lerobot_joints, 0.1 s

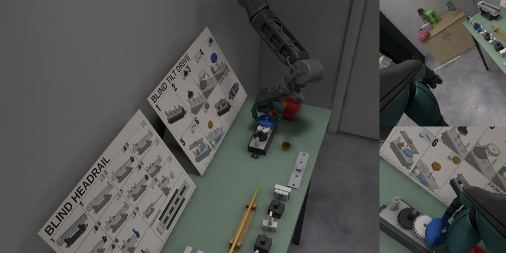R joints 47 61 -76 103 41 -100 142, 441 -413 885, 1 0 -100, -11 -99 0, 32, tips 15 15 125, 15 79 125, 7 44 63, -10 42 56. L joints 81 17 -84 113 46 -98 91, 457 -51 1116, 0 0 -100, -100 0 0, 96, tips 15 12 123, 21 -106 124, 4 -106 125, -13 -107 122. Torso joints 452. Camera 1472 -329 1796, -70 -24 -67, -25 96 -8
{"right_j1.pos": 46.9, "right_j2.pos": 60.6, "right_j3.pos": -76.2, "right_j4.pos": 102.8, "right_j5.pos": 40.7, "right_j6.pos": -100.4, "right_j7.pos": 142.3, "right_grip.pos": 33, "right_thumb_x.pos": 14.8, "right_thumb_y.pos": 14.8, "right_thumb_z.pos": 124.5, "right_index_x.pos": 15.1, "right_index_y.pos": 79.3, "right_index_z.pos": 125.2, "right_middle_x.pos": 6.6, "right_middle_y.pos": 44.4, "right_middle_z.pos": 63.2, "right_ring_x.pos": -9.9, "right_ring_y.pos": 42.5, "right_ring_z.pos": 55.9, "left_j1.pos": 80.6, "left_j2.pos": 17.2, "left_j3.pos": -84.3, "left_j4.pos": 113.5, "left_j5.pos": 45.7, "left_j6.pos": -98.2, "left_j7.pos": 90.6, "left_grip.pos": 100, "left_thumb_x.pos": 15.1, "left_thumb_y.pos": 12.0, "left_thumb_z.pos": 123.1, "left_index_x.pos": 21.1, "left_index_y.pos": -105.7, "left_index_z.pos": 124.2, "left_middle_x.pos": 4.0, "left_middle_y.pos": -106.2, "left_middle_z.pos": 125.3, "left_ring_x.pos": -12.5, "left_ring_y.pos": -106.9, "left_ring_z.pos": 121.6, "t1.pos": 452.3}

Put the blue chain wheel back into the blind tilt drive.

{"right_j1.pos": 46.7, "right_j2.pos": 59.6, "right_j3.pos": -75.3, "right_j4.pos": 101.4, "right_j5.pos": 42.0, "right_j6.pos": -101.8, "right_j7.pos": 144.6, "right_grip.pos": 38, "right_thumb_x.pos": 14.8, "right_thumb_y.pos": 10.8, "right_thumb_z.pos": 124.5, "right_index_x.pos": 15.1, "right_index_y.pos": 83.3, "right_index_z.pos": 125.2, "right_middle_x.pos": 6.7, "right_middle_y.pos": 44.4, "right_middle_z.pos": 63.1, "right_ring_x.pos": -9.9, "right_ring_y.pos": 42.5, "right_ring_z.pos": 55.8, "left_j1.pos": 80.6, "left_j2.pos": 17.2, "left_j3.pos": -84.3, "left_j4.pos": 113.5, "left_j5.pos": 45.7, "left_j6.pos": -98.2, "left_j7.pos": 90.7, "left_grip.pos": 100, "left_thumb_x.pos": 15.1, "left_thumb_y.pos": 12.0, "left_thumb_z.pos": 123.1, "left_index_x.pos": 21.1, "left_index_y.pos": -105.7, "left_index_z.pos": 124.2, "left_middle_x.pos": 4.0, "left_middle_y.pos": -106.2, "left_middle_z.pos": 125.3, "left_ring_x.pos": -12.5, "left_ring_y.pos": -106.9, "left_ring_z.pos": 121.6, "t1.pos": 452.3}
